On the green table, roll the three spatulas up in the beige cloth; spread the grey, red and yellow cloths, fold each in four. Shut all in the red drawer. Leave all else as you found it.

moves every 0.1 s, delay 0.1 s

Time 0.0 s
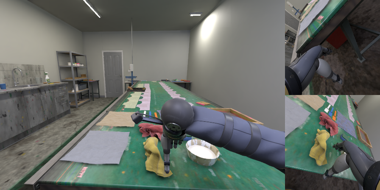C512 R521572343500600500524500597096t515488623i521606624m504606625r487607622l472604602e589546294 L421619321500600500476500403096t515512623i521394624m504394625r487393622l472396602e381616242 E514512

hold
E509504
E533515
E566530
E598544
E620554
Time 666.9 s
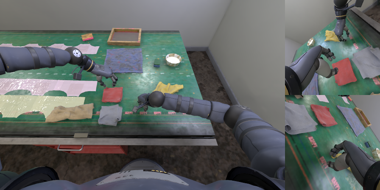C555 R500660339504600493451508587021t515529625i524564625m506566626r490540566l478539559e587602297 L451628360500600500401500483033t515477624i524430625m506430625r490460566l479461560e387545301 E500555

R489502488m500501501
R488502488
R488502488m501501500
R489502488m501501500
R489502488
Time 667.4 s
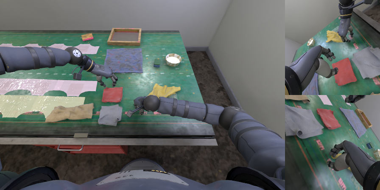C555 R495660334504600493451508587020t515529625i524564625m506565625r490540566l478539559e584604297 L451628360500600500401500483033t515477624i524430625m506430625r490460566l479461560e387545301 E500555

R489502489
R490502489m500501501
R489502489
R490502489
R492502491
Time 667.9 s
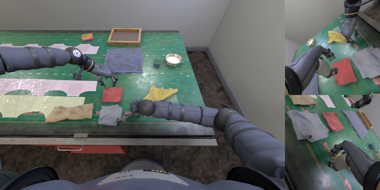C555 R489660329504600493451508587020t515529625i523564625m506564625r490540566l478539559e579607296 L451628360500600500401500483033t515477624i524430625m506430625r490460566l479461560e387545301 E500555

R494502493
Ri500500501
Rm501502502
hold
hold
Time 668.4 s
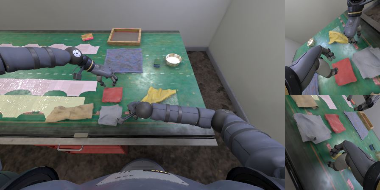C555 R487660327504600493451508587020t515529625i523564626m507564625r490540566l478539559e577608296 L451628360500600500401500483033t515477624i524430625m506430625r490460566l479461560e387545301 E500555

R500493499t500492500i501510500m500511501
R500485499i501512500m500513501
R501479501i500507500m500508500
R503478503m500500499
R509479509501499500500
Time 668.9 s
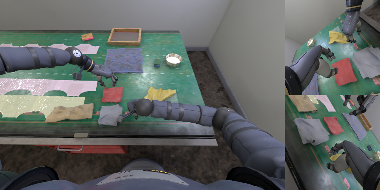C555 R487653327504600492451509587038t515522625i524574626m507575626r490540566l478539559e578606297 L452628360500600500401500483033t515477624i524430625m506430625r490460566l479461560e387545301 E500555

R515482515502499501500i500499500
R520484521502499502500m500499500
R523486526502498502500
R525489529502498502500e523483501
R526491530503499501500e522483501
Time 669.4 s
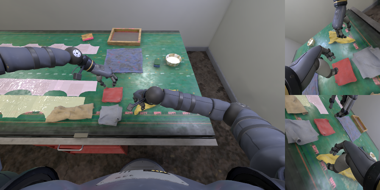C555 R497644338502600496448504585036t515521625i524572626m507573626r490540566l478539559e586600299 L451628360500600500401500483033t515477624i524430625m506430625r490460566l479461560e387545301 E500555

R524494530503499501500
R521496529
R519499527501500501500
R517501527
R516504527
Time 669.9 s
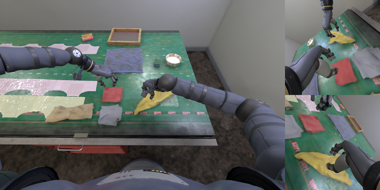C555 R510642355500600499447501585036t515521625i524572626m507573626r490540566l478539559e596593299 L451628360500600500401500483033t515477624i524430625m506430625r490460566l479461560e387545301 E500555

R515505528501500501500
R515507529
R514508528
R511508524
R507507518
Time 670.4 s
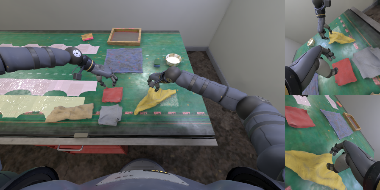C555 R517645369499600500447500585036t515521625i524572626m507573626r490540566l478539559e595591300 L451628360500600500401500483033t515477624i524430625m506430625r490460566l479461560e387545301 E500555

R504504509
hold
hold
hold
R500504499500502500500
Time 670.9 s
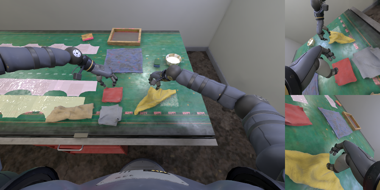C555 R519647373499600500447499585036t515521625i524572626m507573626r490540566l478539559e594591301 L451628360500600500401500483033t515477624i524430625m506430625r490460566l479461560e387545301 E500555

R499508500500503500500
R498510500500504500500e497503500
R498512499500505499500
R499513499500505499500
R499514499500506500500
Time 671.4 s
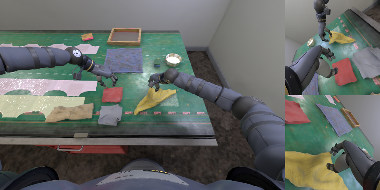C555 R518652373500600500454500589036t515521625i524572626m507573626r490540566l478539559e592594301 L452628360500600500401500483033t515477624i524430625m506430625r490460566l479461560e387545301 E500555

R499513499501506500500
R499513499500505500500
R499511500500504500500
R499508500500503499500
R500504500500502499500
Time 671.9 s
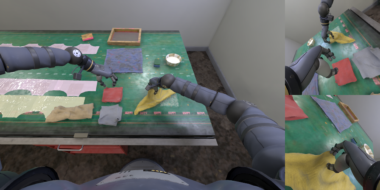C555 R517659372500600500462500592036t515521625i524572626m507573626r490540566l478539559e589597300 L451628360500600500401500483033t515477624i524430625m506430625r490460566l479461560e387545301 E500555

hold
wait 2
R499500500
R499502500
R500503499
hold
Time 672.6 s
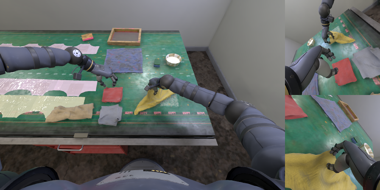C555 R517660373501600500463500593036t515521625i524572626m507573626r490540566l478539559e588598299 L451628360500600500401500483033t515477624i524430625m506430625r490460566l479461560e387545301 E500555

R501503499
R500504500
hold
R501505499i500500499
Rm499500500
hold
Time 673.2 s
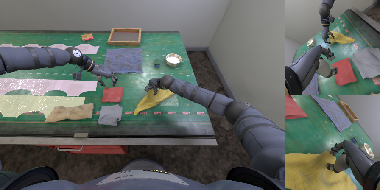C555 R517660373500600501463499593036t515521625i524572625m506572625r490540566l478539559e588598300 L451628360500600501401500483033t515477624i524430625m506430625r490460566l479461560e387545302 E500555

hold
Rt500505500i500497501m500495500
R501505498t500511500i500490501m500489500
R502505497t500506500i500489500m501495500
R503505496t500507499i500493499m500494499
R503505495t501505499i499496499
R503505495t501512497i499494498m500494498r500500498l501500498
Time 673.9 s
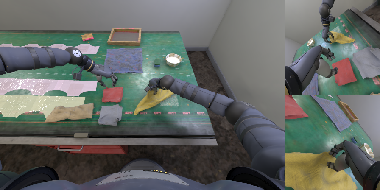C555 R518660372500600501463499593022t515527625i524565626m506565625r490540566l478539559e589598299 L452628360500600500401500483033t515477624i524430625m506430625r490460566l479461560e387545302 E500555

R503505496t502518494i498490497m500492496r500500497
R503505496t502519494i499490497m500492497r500500497l501500497
R502504497t502513495r500500497
Rt501504499r500500497l500500498
Rt500499501i500497500m500499500r500500497l500500498
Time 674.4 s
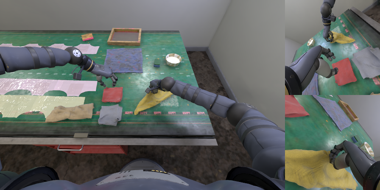C555 R518661370500600501463500593000t517547619i523557623m506555622r490540562l479540556e590599298 L452628360500600500401500483033t515477624i524430625m506430625r490460566l479461560e387545301 E500555

Rt499496502i500498500m500500501r500500497l500501498
Rt499494503i500499501m500501502l501501498
Rt499496502r500501498l500501498
R501504497t500504499i499495499m500497499
R501505496t501512495i499492497m500494497r500501498l500501498
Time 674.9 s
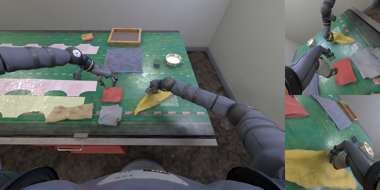C555 R518660370500600501463499593000t516542621i523557624m506555623r490540559l479541553e590599298 L451628360500600500401500483033t515477624i524430625m506430625r490460566l479461560e387545301 E500555

R502505496
R502505496t501508497m499495498r499501499
R502505495i499493498r499501499
R502506495
R502506496t501508497i499492498m500494498r500501499
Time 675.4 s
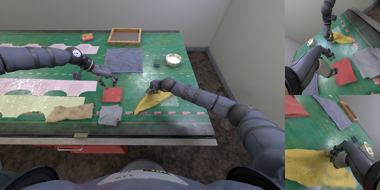C555 R519660369500600501463499593000t516547620i523555624m506553623r490542557l479542551e591599297 L452628360500600500401500483033t515477624i524430625m506430625r490460566l479461560e387545301 E500555

hold
Rt501509496i498492497
Ri498491497m500494498
Rt501510496
R502507496m499494497
Rm499493497
Rt501511495i498491497
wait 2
R501502498499500500500
R502504496
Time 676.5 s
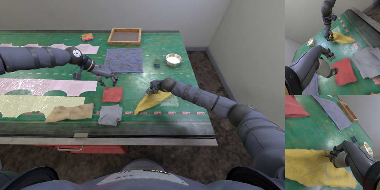C555 R519660369500600501463499593000t516547621i523554625m506552624r490543556l478542551e591599297 L452628360500600500401500483033t515477624i524430625m506430625r490460566l479461560e387545301 E500555

R503502496
R503499496t501512495
R502497497499500499500
R501494499i498491497
R501493500m500494498
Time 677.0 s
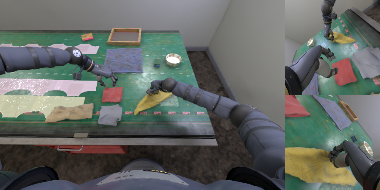C555 R519659368500600500463500593000t515547621i523553625m506550623r490543556l478542551e592599297 L451628360500600500401500483033t515477624i524430625m506430625r490460566l479461560e387545301 E500555

R500493500
R500493499t502512495i498490496m499494497
R501493499t501513495
R501494499m499494497
R500494499
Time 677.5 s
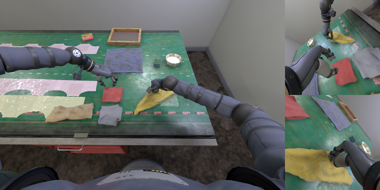C555 R520656367501600500463500593000t516548622i523554625m505548623r490543556l478542551e593598297 L451628360500600500401500483033t515477624i524430625m506430625r490460566l479461560e387545301 E500555

R500495500t502512494i498489495
R500497500t502513494
hold
hold
R499498501500501500500t501511494i498490496m500495497
R499496502500502500500t500498499i500500499m500505500r500499502l500500501
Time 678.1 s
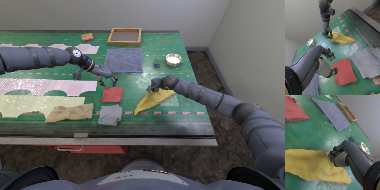C555 R520654367500600500463500593000t516548622i524553625m505548623r490543556l478542551e594597297 L451628360500600500401500483033t515477624i524430625m506430625r490460566l479461560e387545301 E500555

R498495504500503500500t499479502i501512501m500520502r500499503l501498506
R497495504500504500500t498471503i501521501m500525503r500499506l501498507
R497495505500505500500t498473503i500517501m500520502r500499505
R497496505500505500500i499512500m500511501l500499504
R497497505500504500500t500495500m500504500r500500502l500500502
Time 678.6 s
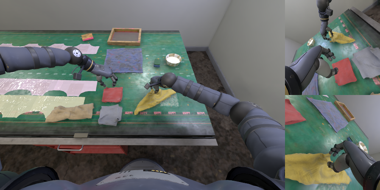C555 R519651369500600500469500595034t514523624i525571626m505572626r490541562l479540558e592597298 L451628360500600500401500483033t515477624i524430625m506430625r490460566l479461560e387545301 E500555

R497499505500504500500t501499500i499502499m501501499r500500502l500500501
R498500505500504500500m501500499r500500502
R498500505500505500500r500500502
R497500506500505500500
R497501505500504500500
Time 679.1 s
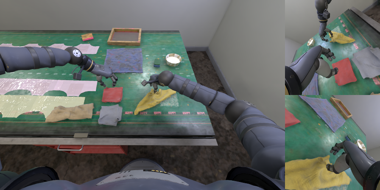C555 R517651372500600500478500597042t515518624i524575625m506575625r490541565l479539560e588598300 L451628360500600500401500483033t515477624i524430625m506430625r490460566l479461560e387545301 E500555

R498501505500503500500
R499501503500502500500
R500500502
R500500500500501500500
hold
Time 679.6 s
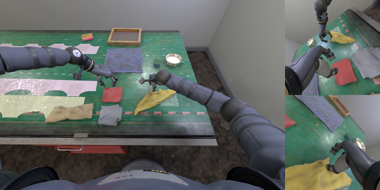C555 R516651374500600500483500598043t515518624i524575625m506575625r490541566l479539560e585598301 L451628360500600500401500483033t515477624i524430625m506430625r490460566l479461560e387545301 E500555

hold
R500503500
R500506500
R500509500
R500511499
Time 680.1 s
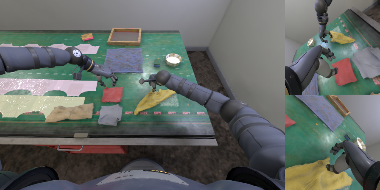C555 R516652374500600500483500599043t515518624i524575625m506575625r490541566l479539560e585599301 L451628360500600500401500483033t515477624i524430625m506430625r490460566l479461560e387545301 E500555

R500512499501500500500
R500511500
R500509500
R500507500
hold
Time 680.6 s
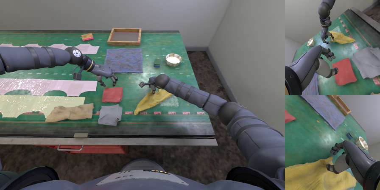C555 R516658374500600500483500599043t515518624i524575625m506575625r490541566l479539560e584601300 L451628360500600500401500483033t515477624i524430625m506430625r490460566l479461560e387545301 E500555

hold
R500500499
hold
R500500500
hold
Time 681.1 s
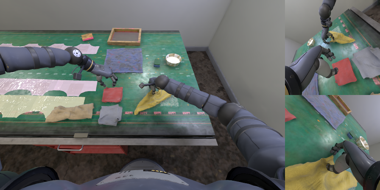C555 R516659374500600500483500599042t515518624i524575625m506575625r490541566l479539560e583602299 L451628360500600500401500483033t515477624i524430625m506430625r490460566l479461560e387545301 E500555

R500500500
R500502500
R500503500
R500503499
R500504499
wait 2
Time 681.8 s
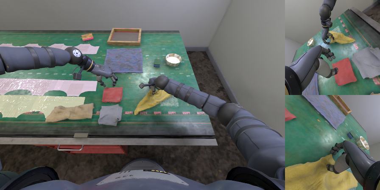C555 R516660375500600501483499599042t514518624i524575625m506575625r490541566l479539560e583602300 L451628360500600501401500483033t515477624i524430625m506430625r490460566l479461560e387545302 E500555

R501504500
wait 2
Rt501506500i500494500m500494500
Rt501511500i500489500m500489500
Rt501512500i500489500m500488500
Rt501504500i500499500m500499500
Rt501513497i499496499m500496498r500500498l500500498
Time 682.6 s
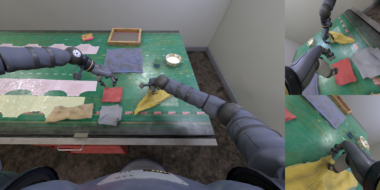C555 R516660375500600500483500599025t515525625i524565625m506564625r490541566l479539560e583602300 L451628360500600501401500483033t515477624i524430625m506430625r490460566l479461560e387545302 E500555

Rt502520495i499491498m499492497r500500497
Rt502523493i499489497m499490496l501500497
R501503501m500493498r500500497
R500502500t501508497i499495499m500495499r500500497l501501498
R500502499l500500498
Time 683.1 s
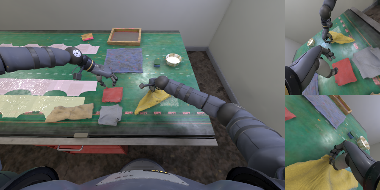C555 R516661374500600500483500599001t516542620i523558623m506558622r490541562l479539557e583602299 L451628360500600500401500483033t515477624i524430625m506430625r490460566l479461560e387545301 E500555

R500503499t500506498r500500497l500500498
Rt500504499i500496499m500497499l500500498
R501504499t500501500i500498500m500498500r500501497l500501498
Rt499498501i501500500m500499501l500501498
Rt499497502i500501501m500501502l500501498
Rt499496502r499501499l500501499
Rt499496502i500502501r500501501l500500501
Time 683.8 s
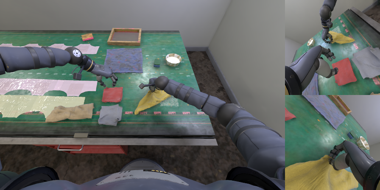C555 R516661375500600501483499599002t516540622i523556624m506556623r490541557l478541552e583602299 L451628360500600500401500483033t515477624i524430625m506430625r490460566l479461560e387545302 E500555

R501505499r500500503l501499502
Rt499495502r500499504l501499503
Rt500499500i501500500m500500501l501499503
Rt500505498i500496499m500496499
R501504499t501513495i499492498m500493497r500501499l500500499
Rt501514495m500492497r500500497l500500498
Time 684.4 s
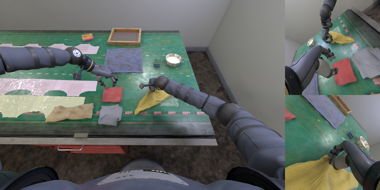C555 R516660375500600501483499599002t516540622i523556624m506556624r490541561l479540556e583602300 L451628360500600501401500483033t515477624i524430625m506430625r490460566l479461560e387545302 E500555

Rt501514495m500493497r500500497
R501505498i499492497m500493497r500501497l500501498
Rt501515494m499492496
Ri498491497r500501498l500501498
hold
R501504498499500500500r499501499l500501499
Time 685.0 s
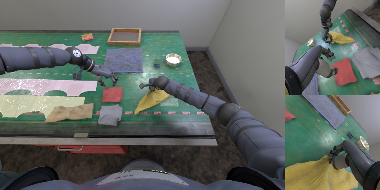C555 R516660375500600501483499599000t516541622i523555625m506555624r490542557l478541552e583602299 L451628360500600501401500483033t515477624i524430625m506430625r490460566l479461560e387545302 E500555

hold
R501505499
hold
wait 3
R501501499
R501501498
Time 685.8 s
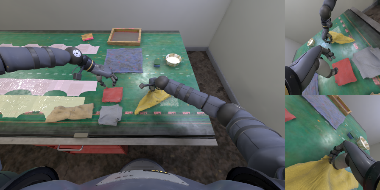C555 R516660375499600501483499599000t516541622i523555625m505555624r489543556l478542551e583602299 L451628360500600501401500483033t515477624i524430625m506430625r490460566l479461560e387545302 E500555

R501499498
R502497497
R501494498
R500493499
R500493500m500492497
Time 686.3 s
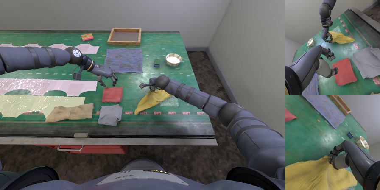C555 R516658374500600501483499599000t516540622i523555625m505554624r489543556l478542551e584602299 L451628360500600500401500483033t515477624i524430625m506430625r490460566l479461560e387545301 E500555

R500494499
R501494499t502516494
R501494499i499491496m500492496
R501494499
R501494499t501517493i499490496
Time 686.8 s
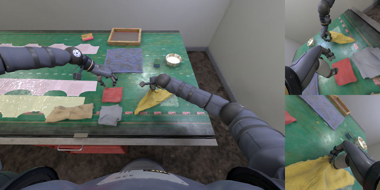C555 R516655373500600501483499599000t516540623i524555625m506554624r489543556l478542551e585601299 L451628360500600500401500483033t515477624i524430625m506430625r490460566l479461560e387545301 E500555

R500494499
R500494498
R501494498m499491496
R501494499
R500495499
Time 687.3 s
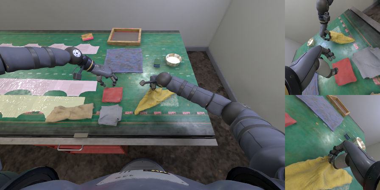C555 R517652372500600501483499599000t516540623i525555625m506554625r489543556l478542551e586600299 L451628360500600500401500483033t515477624i524430625m506430625r490460566l479461560e387545301 E500555

R500496499
hold
hold
hold
R500495500501499500500
R500490499
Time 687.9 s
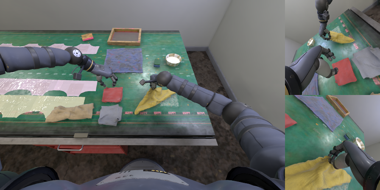C555 R517651372500600501483499599000t516540623i525555625m506554625r489543556l478542551e587599299 L451628360500600500401500483033t515477624i524430625m506430625r490460566l479461560e387545301 E500555

R502486498502498501500
R503484498503497501500
R503483497503497501500
R503484496503496500500
R504486495503496500500e512492498
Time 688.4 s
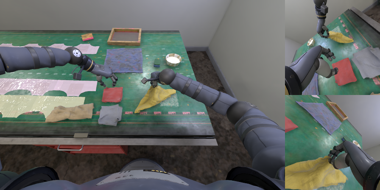C555 R518643371498600505479495598000t516540623i525555625m506554625r489543556l478542551e590598299 L451628360500600500401500483033t515477624i524430625m506430625r490460566l479461560e387545301 E500555

R504487494502497501500
R505487494502497501500
R505487493503497501500
R506487491503497501500
R507488488503496501500
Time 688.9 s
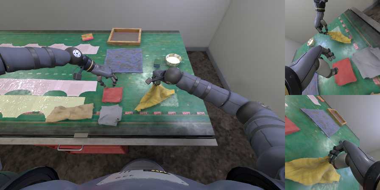C555 R520636368497599510473489596000t516540623i525555625m506554625r489543556l478542551e597595297 L451628360500600500401500483033t515477624i524430625m506430625r490460566l479461560e387545301 E500555

R508489487503496501500
R509490486503497501500
R509491486503497501500
R508493486503497501500
R508495486503497502500
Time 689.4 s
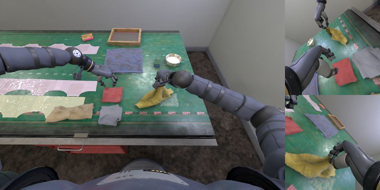C555 R524630362494599516467483593000t516540623i525555625m506554625r489543556l478542551e606593291 L451628360500600500401500483033t515477624i524430625m506430625r490460566l479461560e387545301 E500555

R509498486503497502500
R509499486503496501500
R509500486503497501500
R509500486504497502500
R509500486504497502500
